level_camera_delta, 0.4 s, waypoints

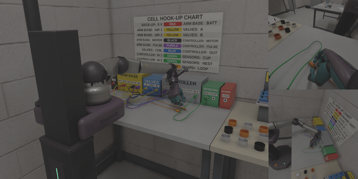R 278 477 1215, 49 86 -11, -47 16 -87, 10, tips 17 29 106, 17 65 108, 6 43 74, -10 40 66, -22 39 60. Base. Camera 509, -1 29 96, 100 4 0

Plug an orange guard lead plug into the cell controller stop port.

R499509498501502500501t499500500i500500500m500500500r500500500l500500500
